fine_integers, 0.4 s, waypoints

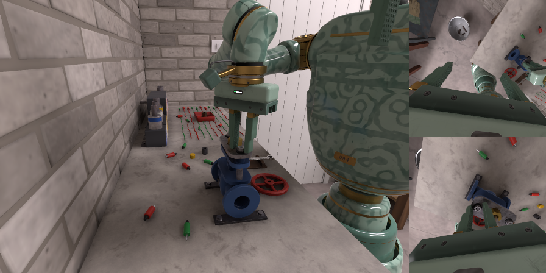R 513 -26 169, 1 0 -100, 36 -93 1, 23. L 513 231 356, 0 0 -100, 0 -100 0, 110. Base. Camera 771 288 334, -45 -82 -35, -88 48 0
51293,-2614,16880,30850,5734,134,2288,51287,23119,35593,31414,7,-20,11000,0,0,0

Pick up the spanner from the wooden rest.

50387,-3668,21609,30254,8360,122,2288,51296,23111,35591,31415,8,-11,11000,-1,-1,3
